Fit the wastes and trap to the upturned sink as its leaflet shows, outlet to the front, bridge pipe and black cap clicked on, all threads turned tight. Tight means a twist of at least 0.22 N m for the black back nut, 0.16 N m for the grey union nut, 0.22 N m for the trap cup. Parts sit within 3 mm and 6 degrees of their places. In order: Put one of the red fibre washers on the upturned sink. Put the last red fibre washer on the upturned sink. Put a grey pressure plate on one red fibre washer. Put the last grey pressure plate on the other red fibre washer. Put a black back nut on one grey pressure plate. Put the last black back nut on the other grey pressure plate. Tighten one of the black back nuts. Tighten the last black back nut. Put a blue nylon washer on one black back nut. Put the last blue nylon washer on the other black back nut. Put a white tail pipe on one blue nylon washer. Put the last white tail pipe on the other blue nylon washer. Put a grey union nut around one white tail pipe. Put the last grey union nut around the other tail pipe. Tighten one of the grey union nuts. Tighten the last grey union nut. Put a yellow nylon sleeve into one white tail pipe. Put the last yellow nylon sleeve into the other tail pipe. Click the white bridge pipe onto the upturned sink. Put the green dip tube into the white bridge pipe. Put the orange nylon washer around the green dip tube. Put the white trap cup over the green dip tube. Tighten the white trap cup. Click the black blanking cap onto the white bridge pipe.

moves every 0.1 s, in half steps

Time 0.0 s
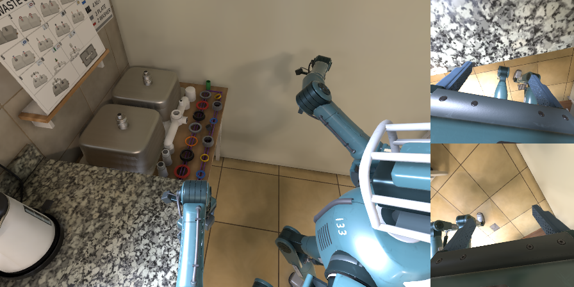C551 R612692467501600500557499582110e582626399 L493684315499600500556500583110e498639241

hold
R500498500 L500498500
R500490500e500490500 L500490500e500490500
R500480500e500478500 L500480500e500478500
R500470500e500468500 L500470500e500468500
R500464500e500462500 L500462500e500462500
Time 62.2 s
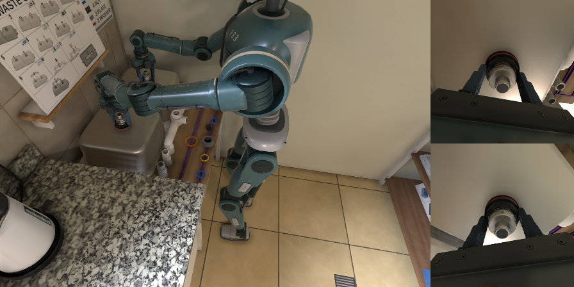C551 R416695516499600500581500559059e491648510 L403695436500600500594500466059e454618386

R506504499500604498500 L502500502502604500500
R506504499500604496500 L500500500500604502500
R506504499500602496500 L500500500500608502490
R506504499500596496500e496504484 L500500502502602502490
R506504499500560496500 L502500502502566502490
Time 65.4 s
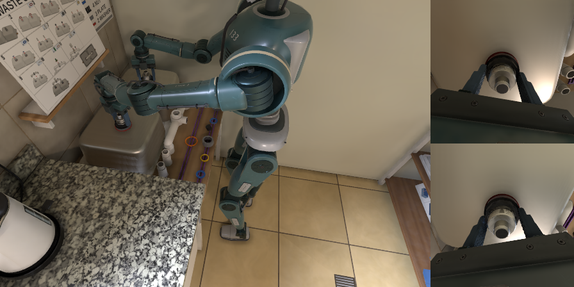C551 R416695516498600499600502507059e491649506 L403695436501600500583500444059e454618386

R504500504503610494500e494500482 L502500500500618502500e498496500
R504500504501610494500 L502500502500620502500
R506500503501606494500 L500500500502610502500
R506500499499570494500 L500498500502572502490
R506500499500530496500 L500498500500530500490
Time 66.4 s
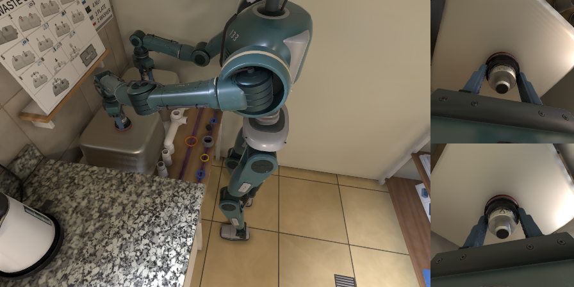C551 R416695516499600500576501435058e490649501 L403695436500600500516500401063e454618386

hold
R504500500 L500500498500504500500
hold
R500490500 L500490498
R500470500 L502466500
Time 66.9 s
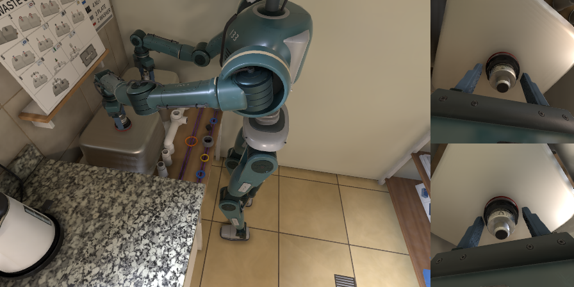C551 R417694516500600500574500433074e490650501 L403693436500600500514500401074e454618386

R502450502503496506500 L500438500
R511438507506488516500 L500418498e486450477
R533444509508480523500 L500412498
R563460510511476525500 L502422498
R585482504512476521500 L519452492500496500500
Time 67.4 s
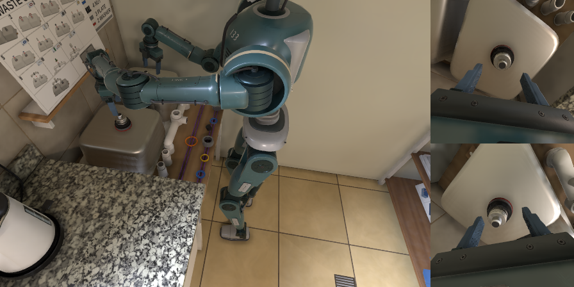C551 R426680518482598506581518445074e501658502 L404673436500600500514500401074e451607380

R592504497512474515500 L546492479500490500500
R597522484511472511500e611554509 L571520467500484498500e499498426
R596534476511474505500e613544509 L587536461500482498500
R592540471510474501500 L593538461500480500500
R589546465510472497500 L594542458500480498500
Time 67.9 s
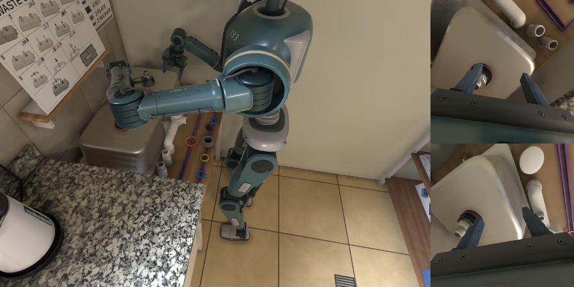C551 R452687513473596510590529468074e530671504 L425680427499600500529500404074e452606361

R586550457507472491480 L592544459500480498500
R584550454507472489500 L590548459500478498500
R579550450505472487500 L588548459500478498480e516516454
R577552448505472485500 L588550457500478498500
R577554444502472484500e565492504 L586550457500478500500
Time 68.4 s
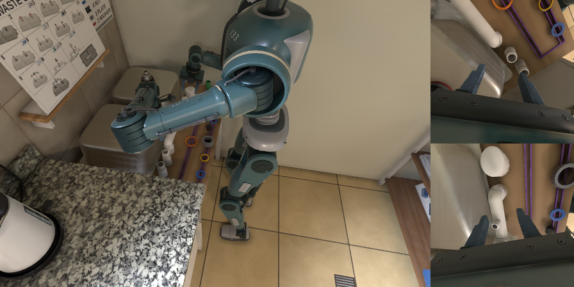C551 R473701499481598509598520495054e553673502 L449693416500600501548501412060e456611347

R577554442500470482500 L588554457498478498500
R575552442498470482500 L584554459498478498500
R574552440496470482500 L584558457500478500500
R573552445496470482500 L580558458500478500500
R575550450494470484500 L580560458500476498500
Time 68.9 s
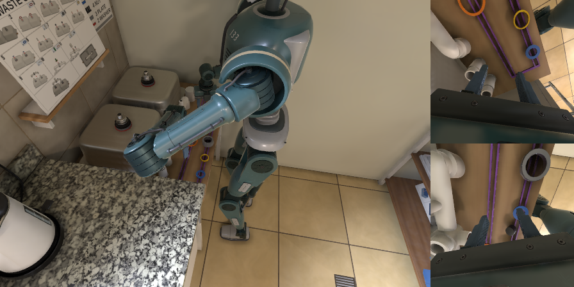C551 R494716484495600504597504523054e567670502 L472708404500600500565500424054e463622337

R567540463493476489500e540484514 L578558458500476500500
R554530479493482491500 L578558458500478500500
R533516493495488494500 L567548465500482500500
R514506499 L550536473500486500500
L530522483500490500500
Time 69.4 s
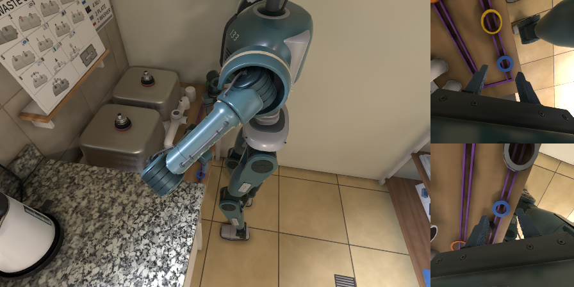C551 R504721480500600500594500535054e575667505 L489721395500600500577500437054e473632330

hold
hold
hold
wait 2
L498502500
hold
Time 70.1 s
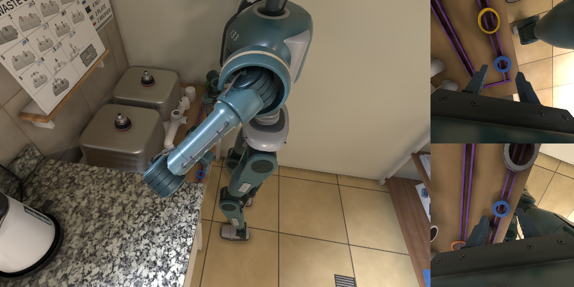C551 R503721480500600500594500534054e575667505 L490722395500600500578500437054e474633330

hold
hold
L502512498
R500504498 L502524498
R500522496 L500536498
R498540496 L500542498
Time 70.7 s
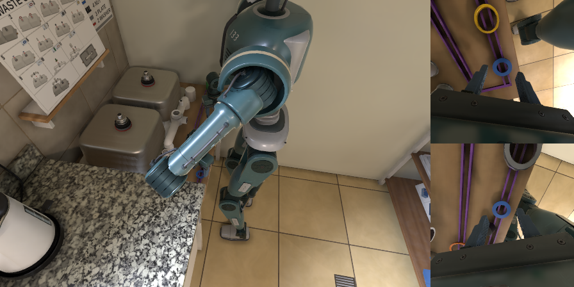C551 R503723479500600500594500534054e575667505 L490727394500600500578500437054e474635331

R498546496 L500538498
R500542498500500500474 L502528500500500500474
R500528498 L500518500
R500514500 L500510500
hold
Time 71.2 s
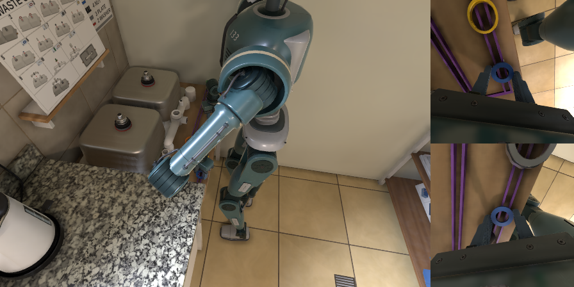C551 R503732479500600500594500535041e574668503 L490733394500600500578501437041e475638332

hold
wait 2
R500484500 L500484500e492488499
R494460503502502502500 L498466500
R475434511505504508500 L481454508
R455420516509506511500 L463450516
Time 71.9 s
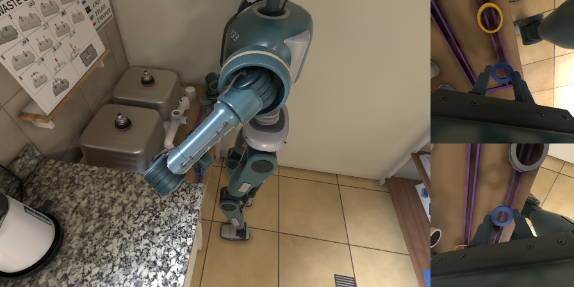C551 R500721480496600502594503533041e574668504 L487726395499600500578501437040e474635332

R434420523509508513500e456514504 L444444522
R422424528508508515500 L430440527
R417432530506508516500 L427440531
R413436531504508516500 L425440534
R409442533502506516500 L425440534
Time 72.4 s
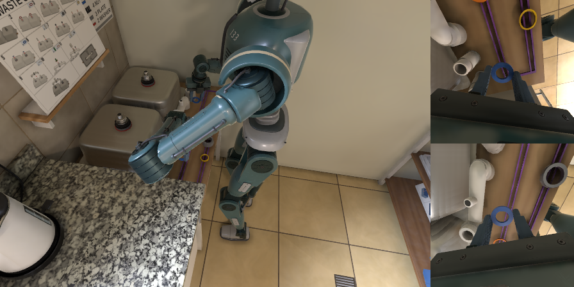C551 R478702488482598509595515526040e558672504 L468709403500600500578500438040e466625334

R407446533502506516500 L423440534
R407450533499508514500e416502508 L423442534
R405452536499508510500e412496509 L423442536
R405458536497506506500e408490507 L423444538
R405460536494506505500e408484505 L422446540
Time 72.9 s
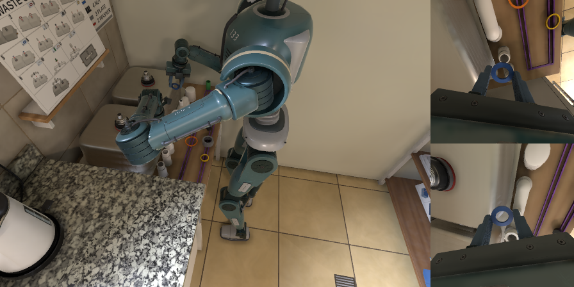C551 R452689497474596508595524519040e535672505 L447694413500600500578500438040e459616342

R405464538494508501500e404476505 L422448540
R405470540493508495500 L420452540500502500500
R408474543493506489500 L418458542
R412478543492506485500 L416464544e480480560
R414484547492508479500 L414472549
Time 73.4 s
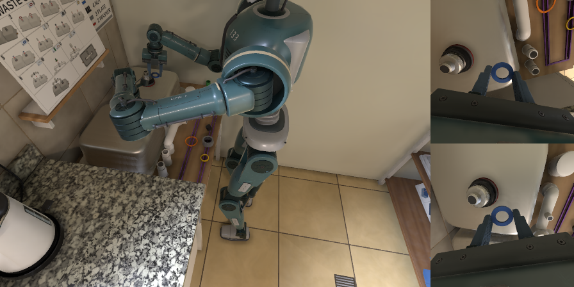C551 R427682509485599504598515512040e507662507 L425682424501600500578500437040e453610355

R424490546491506475500 L412480549
R445494538494504479500 L416494546
R465496528496504484500 L422502544
R483500514 L439508534
R496500504 L456508524
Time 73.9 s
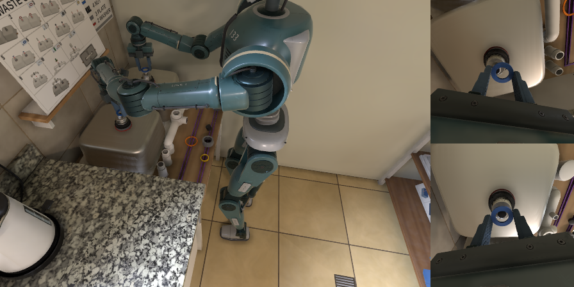C551 R416680516500600500600500508040e489645508 L405680435501600500578499437040e452611377

L477506510
L492502503
hold
hold
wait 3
L502502498
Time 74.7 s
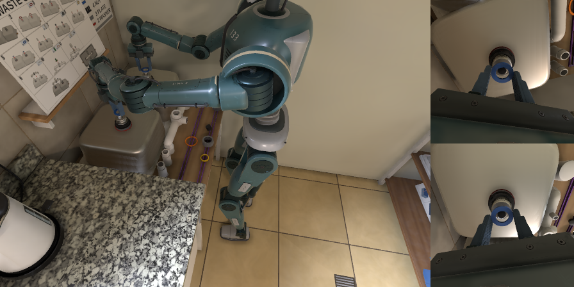C551 R417680516500600500600500508040e489646508 L403681436500600500578500437040e452612381

hold
hold
hold
R498510500 L498508500
R498520500 L496518500
